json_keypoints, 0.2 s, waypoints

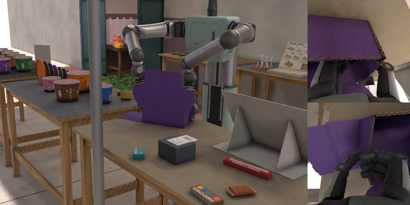R 559 -127 46, -3 22 -98, -18 96 22, 0, tips 0 0 145, 23 12 108, 0 12 108, -23 11 108. L 499 120 30, 34 20 -92, -24 96 12, 18, tips 0 19 144, 23 -16 145, 0 -16 146, -23 -15 147. Base. Camera 2152 1114 625, -78 -58 -25, -60 80 1
{"right": {"points": [561.6, -152.8, 163.2, 560.3, -136.6, 43.9, 556.8, -117.4, 48.2], "thumb": [0.0, -0.2, 145.5], "index": [23.0, 11.6, 108.5], "middle": [0.0, 11.5, 107.9], "ring": [-23.0, 10.5, 108.3]}, "left": {"points": [458.1, 96.9, 140.2, 494.7, 138.6, 32.2, 503.6, 102.0, 27.7], "thumb": [0.0, 19.4, 144.0], "index": [23.0, -16.1, 145.2], "middle": [0.0, -16.3, 146.3], "ring": [-23.0, -14.7, 146.5]}, "base": [0.0, 0.0, 0.000]}

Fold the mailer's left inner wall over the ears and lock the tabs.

{"right": {"points": [561.8, -152.4, 155.3, 559.2, -138.1, 35.8, 555.7, -118.4, 40.0], "thumb": [0.0, 0.9, 144.5], "index": [23.0, 11.9, 109.3], "middle": [0.0, 11.7, 108.4], "ring": [-23.0, 11.5, 113.0]}, "left": {"points": [458.8, 98.5, 136.5, 496.0, 139.0, 28.2, 504.8, 102.8, 24.2], "thumb": [0.0, 21.6, 145.2], "index": [23.0, -19.9, 147.0], "middle": [0.0, -12.2, 146.3], "ring": [-23.0, -9.7, 146.5]}, "base": [0.0, -0.5, 0.000]}
